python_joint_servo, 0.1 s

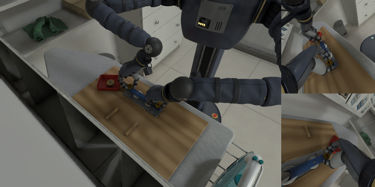R joints 90 43 -104 125 59 -108 142, 445 -217 936, 0 0 -100, 50 -87 0, 18, tips 14 30 124, 23 64 125, 6 63 125, -10 43 56, -22 42 51. L joints 82 20 -92 88 108 -57 -46, 473 -55 936, 1 0 -100, 28 96 1, 18, tips 15 -30 123, 23 -63 125, 6 -64 125, -10 -42 56, -22 -42 51. Torso joints 704. Base. Camera 859 129 1536, -52 -36 -78, -52 85 -5
right.servo_j([1.565, 0.747, -1.823, 2.188, 1.028, -1.881, 2.487])
right.gripper.move(0.018)
right.move_thumb(0.014, 0.030, 0.124)
right.move_index(0.023, 0.064, 0.125)
right.move_middle(0.006, 0.063, 0.125)
right.move_ring(-0.010, 0.043, 0.056)
right.move_little(-0.022, 0.042, 0.051)
left.servo_j([1.434, 0.352, -1.606, 1.543, 1.883, -0.993, -0.804])
left.gripper.move(0.018)
left.move_thumb(0.015, -0.030, 0.123)
left.move_index(0.023, -0.063, 0.125)
left.move_middle(0.006, -0.064, 0.125)
left.move_ring(-0.010, -0.042, 0.056)
left.move_little(-0.022, -0.042, 0.051)
torso.move(0.704)
base.move(0.000, 0.000, 0.000)

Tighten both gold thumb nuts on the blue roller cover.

right.servo_j([1.501, 0.658, -1.731, 2.008, 1.254, -2.031, 2.838])
right.gripper.move(0.003)
right.move_thumb(0.016, 0.042, 0.121)
right.move_index(0.023, 0.059, 0.124)
right.move_middle(0.006, 0.060, 0.124)
left.servo_j([1.396, 0.209, -1.532, 1.288, 2.025, -1.332, -1.314])
left.gripper.move(0.003)
left.move_thumb(0.015, -0.042, 0.121)
left.move_index(0.023, -0.057, 0.123)
left.move_middle(0.006, -0.057, 0.123)
left.move_ring(-0.010, -0.042, 0.057)
left.move_little(-0.021, -0.041, 0.052)
base.move(0.000, 0.000, -0.001)
